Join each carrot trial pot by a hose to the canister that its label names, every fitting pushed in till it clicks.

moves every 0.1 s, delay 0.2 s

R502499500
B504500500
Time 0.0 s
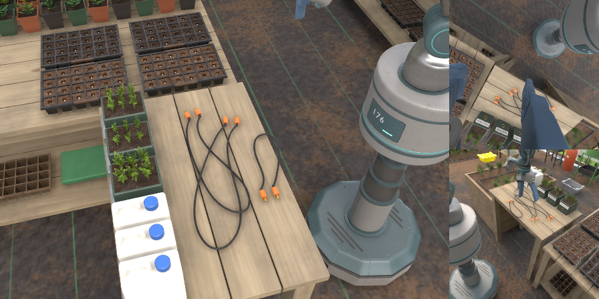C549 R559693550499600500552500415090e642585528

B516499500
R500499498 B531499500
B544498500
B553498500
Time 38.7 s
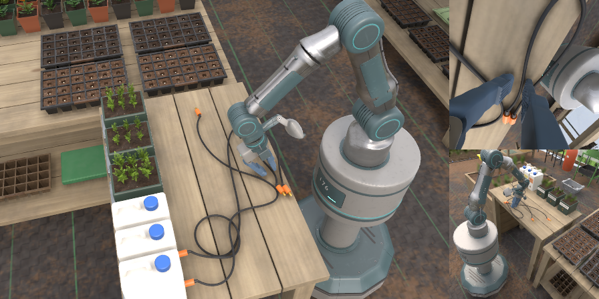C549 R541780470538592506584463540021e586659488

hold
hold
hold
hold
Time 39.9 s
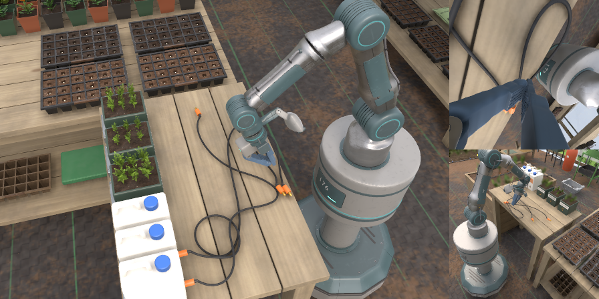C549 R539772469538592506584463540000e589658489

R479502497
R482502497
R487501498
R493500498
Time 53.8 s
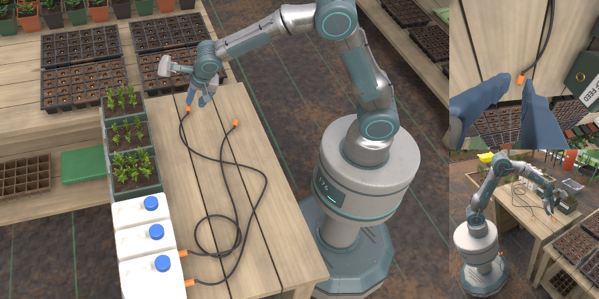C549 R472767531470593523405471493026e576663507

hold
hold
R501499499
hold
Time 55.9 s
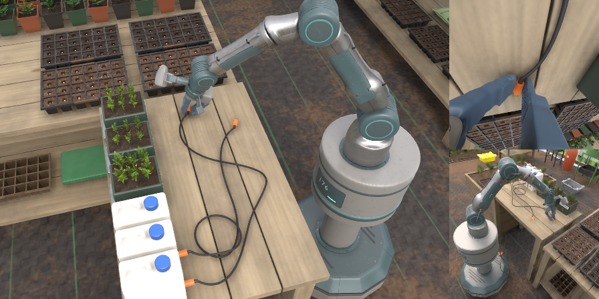C549 R468780535469591527405469496016e567669509

hold
hold
hold
hold
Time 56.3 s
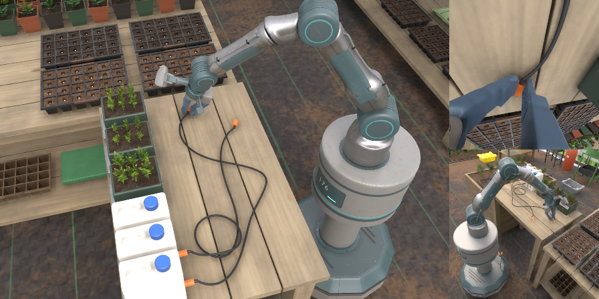C549 R468781535469591527405469496012e567669509

hold
R501496500
R501492500
R501480499500498500500
R502469498499495499500
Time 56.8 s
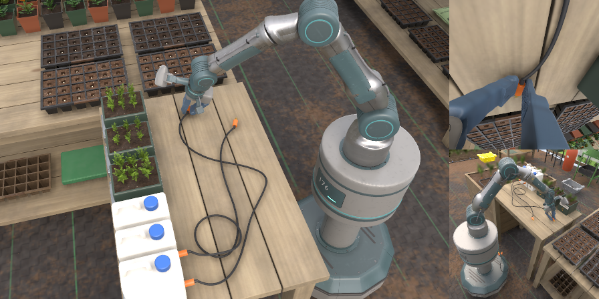C549 R468780535469591527405469496012e567669509

R502460497499486497500
R502457494498476496500
R502464484498471497500
R504475474499470499500
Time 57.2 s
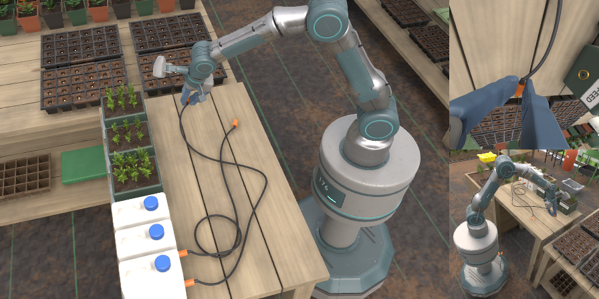C549 R468766534468592522406472481012e572665509

R504487467502469501500
R505495466503469503500
R506501467505470502500
R506502468507470501500
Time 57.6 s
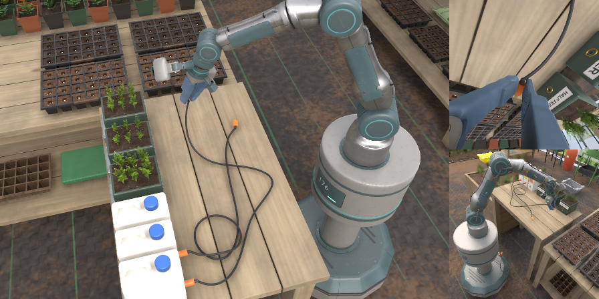C549 R469758523463592508424474441012e580661508

R506503468507470498500
R506503468505470496500
R506504467502470494500
R506505466500469494500
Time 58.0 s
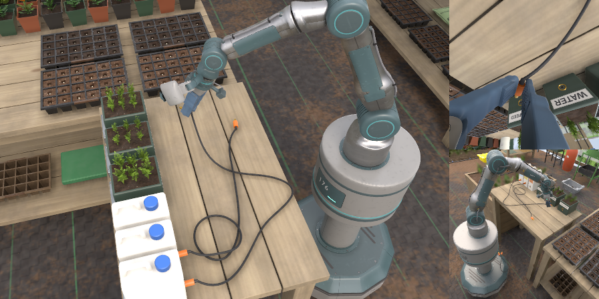C549 R471759509461592499458482411012e583659505

R504508465497469494500
R500512466495470495500
R491520474494473498500
R483525482495476501500
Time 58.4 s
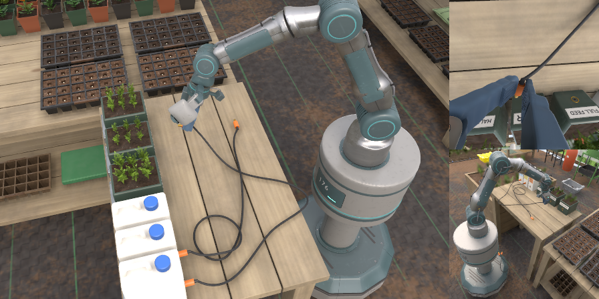C549 R473763494473595484500483401012e578662503

R480519489497485501500
R481509493498494501500
R486502496499498501500
R491499498
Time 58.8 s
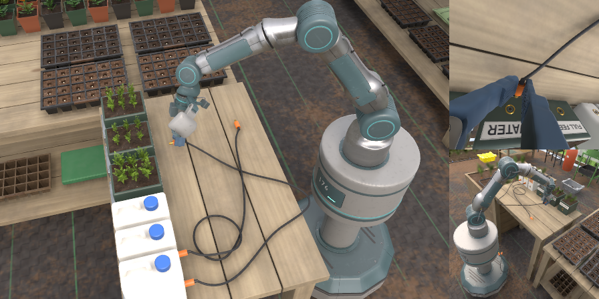C549 R464772487481594471529478407012e563671503

R495498498
R497498498
hold
R501499500
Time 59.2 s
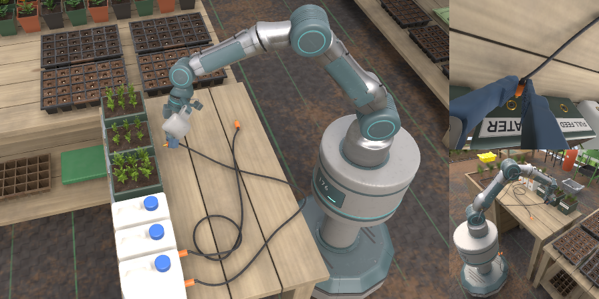C549 R461772486480594471530478407012e561673503

hold
hold
R497499500
R492499500500500501500
R489499499
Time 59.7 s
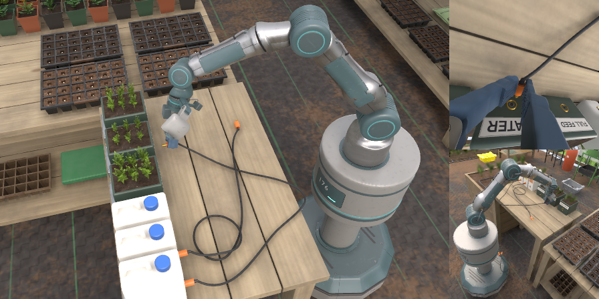C549 R460772486480594471529478407012e561673503

R489499498500500501500
R491498497
R494498498
R495498498
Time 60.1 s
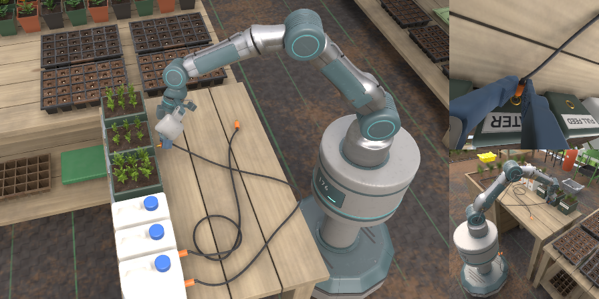C549 R455772485479593471530478407012e558676503

R495498498
R495498498
R494499498
R492499498500500502500
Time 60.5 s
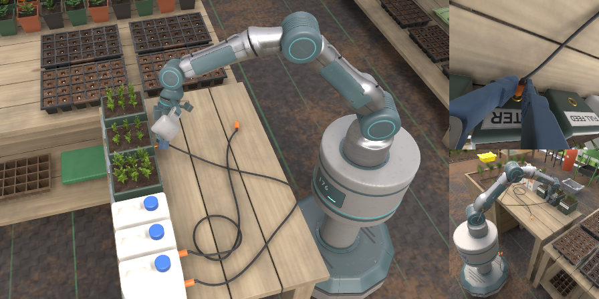C549 R453772484480594471530478407012e555679502

R492499498
R490498498
R488498497499501503500
R489498497
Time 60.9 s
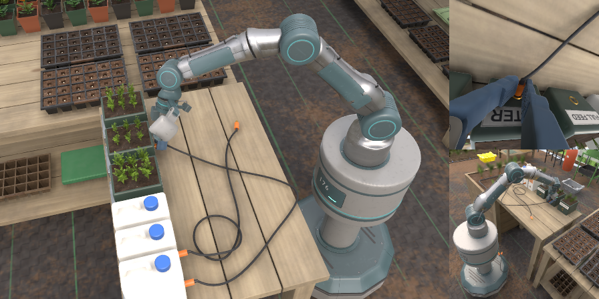C549 R451772484480593471530478407012e553680502

R487498497500500504500
R486498497
R487498497
R491498499500500503500
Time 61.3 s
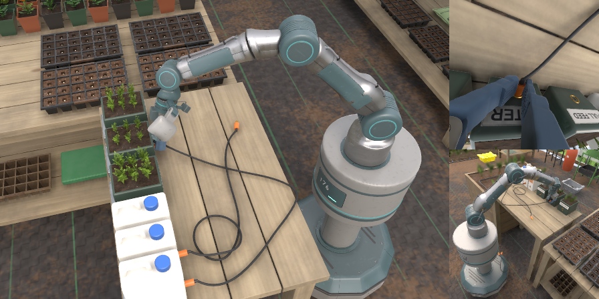C549 R451772484479593471530478407012e553681502

R496498500500500502500
R500498501500500501500
R503498502
hold
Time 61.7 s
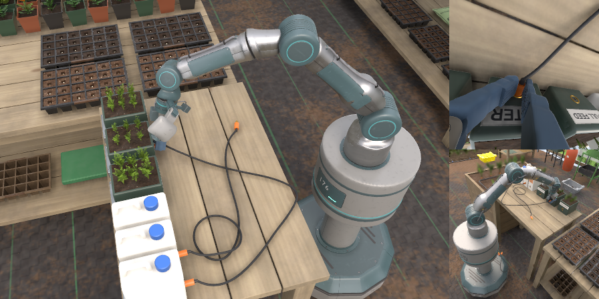C549 R451772484479593471530478407012e553680502

R503498501500500500500
hold
hold
R502498501
R501498500500500500513
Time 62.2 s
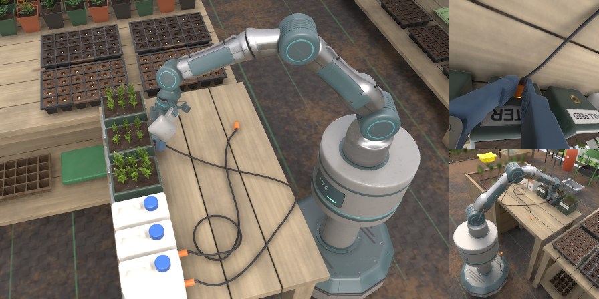C549 R451772484479593471530478407012e554679502

hold
hold
hold
hold
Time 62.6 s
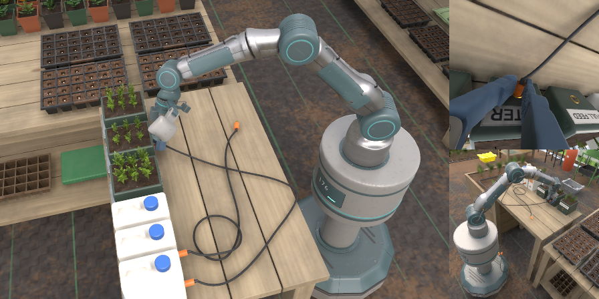C549 R451772484479593471530478407024e554679502

R502494502
R504488504
R508476505
R514467506501502500500
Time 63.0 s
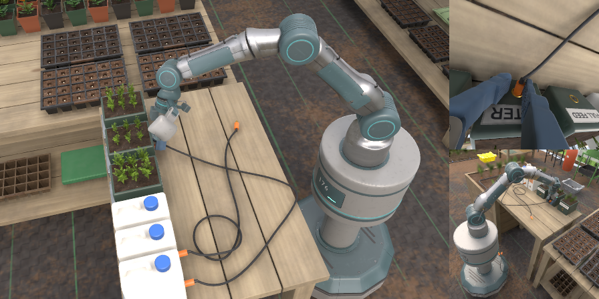C549 R451771484479593471530477407025e554679502

R526465507502511499500
R536470509504520498500
R541480511505527499500
R540492513504531501500
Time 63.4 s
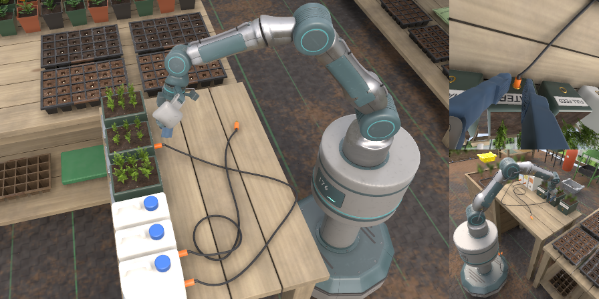C549 R459759487476594475519479404025e563672503

R537499513502532504500
R535500512500532505500
R535499511496531504500
R535499511493531502500
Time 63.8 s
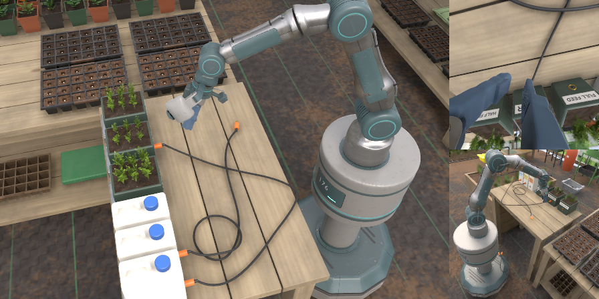C549 R475756493465593492474482405025e583659501

R535500511492531500500
R535500510492531498500
R535500511495532497500
R536501513498532496500
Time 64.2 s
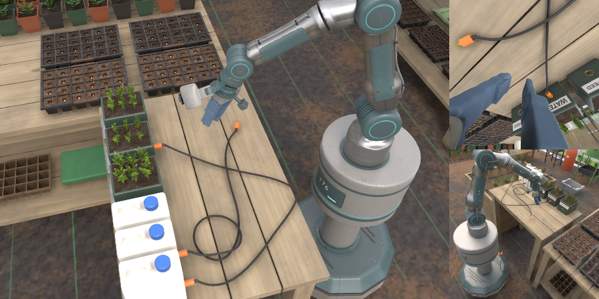C549 R490756497461592499435472429025e599653501

R538502514501532497500
R538504516504532499500
R534515519505531502500
R526526521505528504500
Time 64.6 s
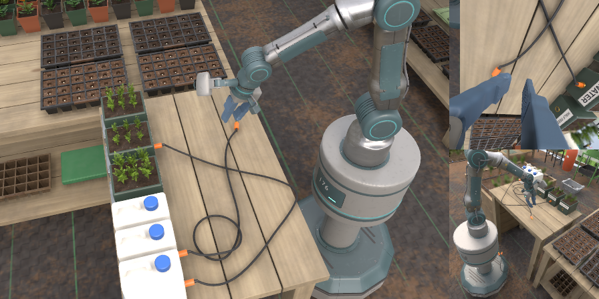C549 R506757503468594514409473469025e609651501

R514527517503518503500
R503521511502509502500
R499513506
R499506502
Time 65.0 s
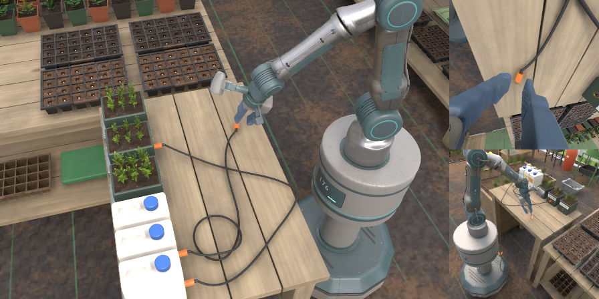C549 R515767511471591528405470499025e610651500

R500501501
R501499500
hold
hold
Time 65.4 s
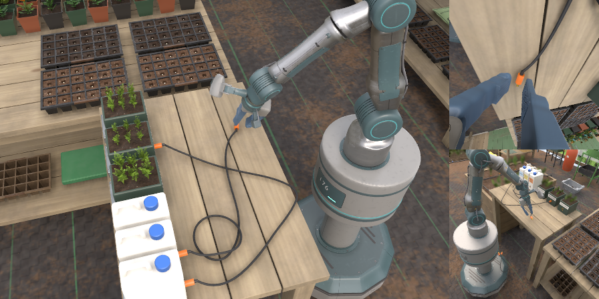C549 R514770512471591530405469500025e606652500

R499505501499501500496
R497511502499502500500
R495515504499502500500
R495515504499502501500
R497513504
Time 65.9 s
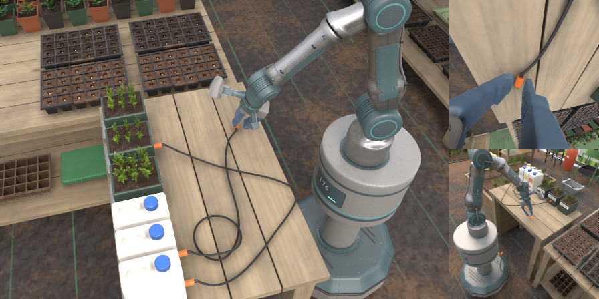C549 R513774512472591529405470502021e604652500

R499510503499500500496
R500507502
R500504502
R501501501
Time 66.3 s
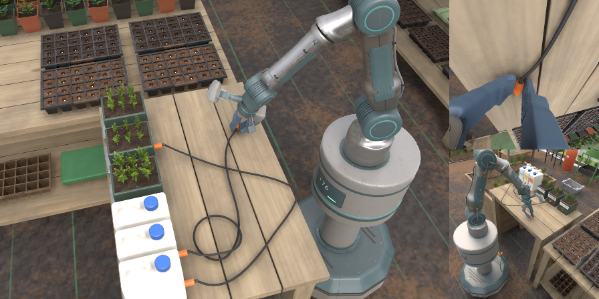C549 R511780514472592528405469504017e597654500

hold
R501500501501500501483
hold
hold
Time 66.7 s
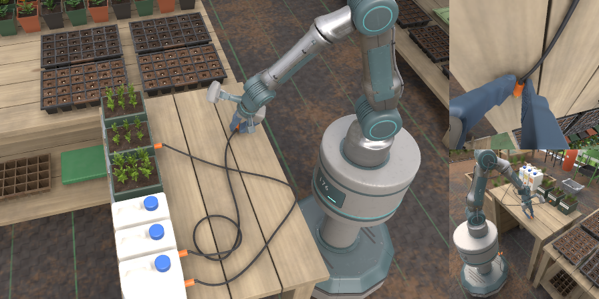C549 R511781514472592528405469504014e597654500

hold
hold
hold
R501497500
R502492500
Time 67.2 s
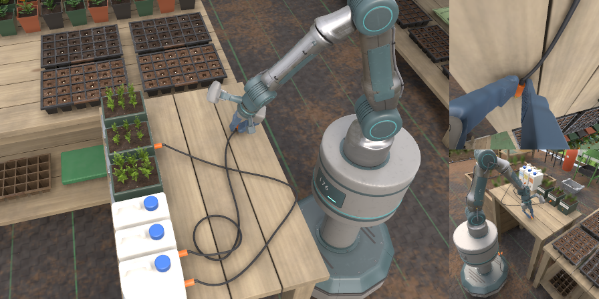C549 R511781514471591528405469504012e597654500

R502483499500499499500
R501473499499497499500
R497465500498488497500
R493461501497478495500
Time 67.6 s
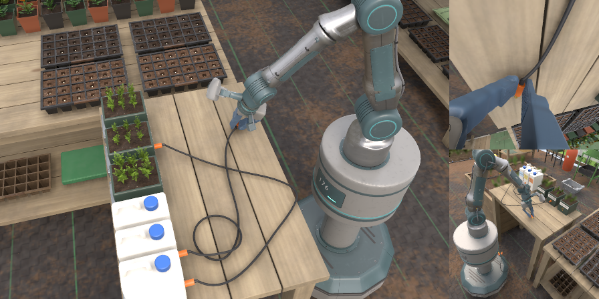C549 R511776514472592528405470503012e599653500

R482471503497473496500
R472485506497471499500
R468495508499470501500
R469498508502470503500
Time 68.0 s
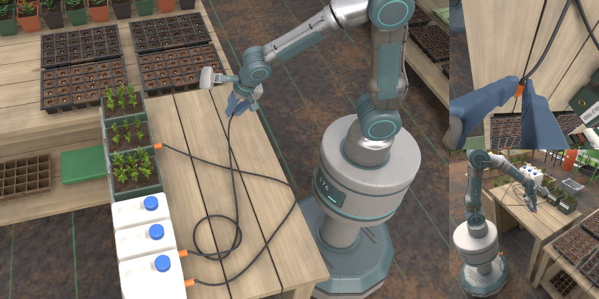C549 R503762516469594513409474468012e604652503

R471499508505471503500
R472500508507471503500
R473501508509471501500
R474501508509472500500
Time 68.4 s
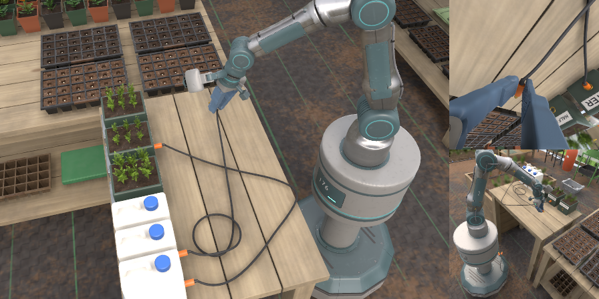C549 R489762520462593504433475430012e595654506

R474500508507472498500
R474500508504471495500
R474502507501471494500
R473503505498471495500
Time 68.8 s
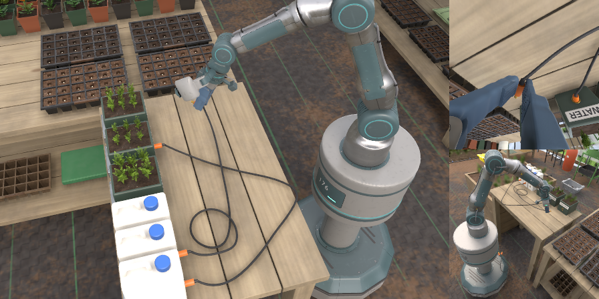C549 R479763523464593499463485408012e587658508

R471505504495471496500
R470508502493472497500
R471514499494475500500
R473516494495480503500
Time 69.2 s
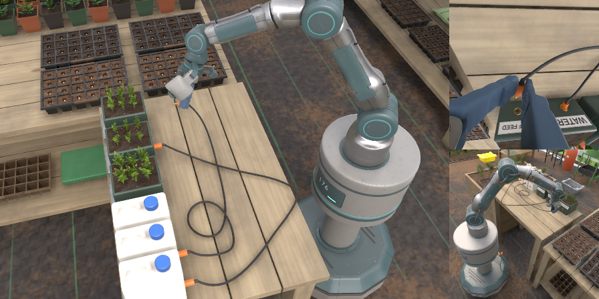C549 R466766525476595482504483402012e570667515

R477511493497488503500
R482505494
R487500496
R492499497
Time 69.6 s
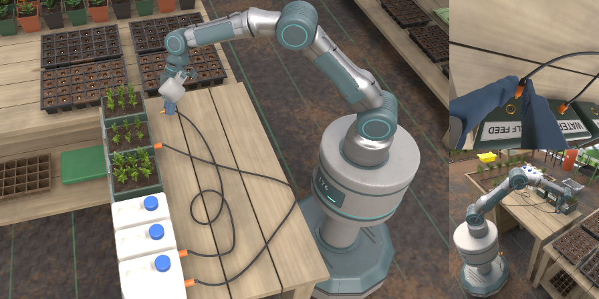C549 R453772523481594471529477407012e554682520

R495498498
R498498498
R499498499
R501498500500499500500
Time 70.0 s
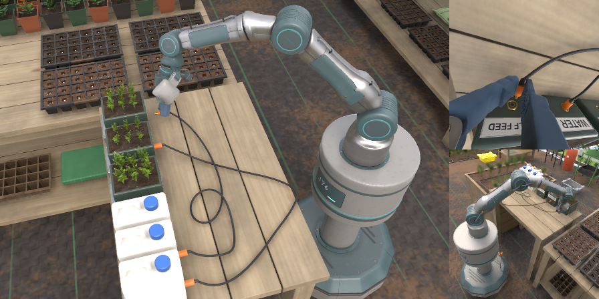C549 R450772522480594471528477407012e552684520

hold
hold
R497499499
R493500499501499500500
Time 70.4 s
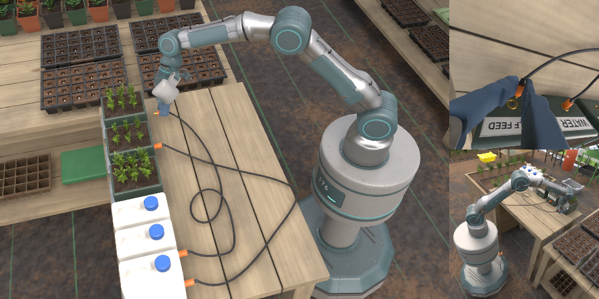C549 R450772522480594471529477407012e552684520

R491500498
R491499498
R492498498500500501500
R494499498
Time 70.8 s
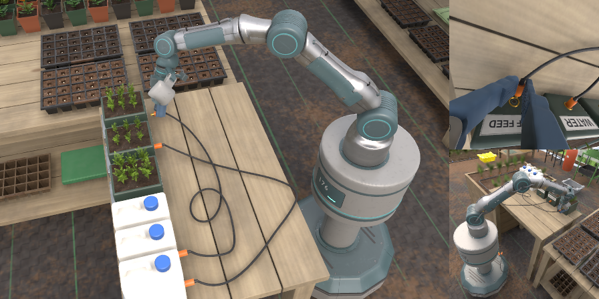C549 R446772521481594471530478407012e549688520

R495499498
R495498498
R495498498
R493499498
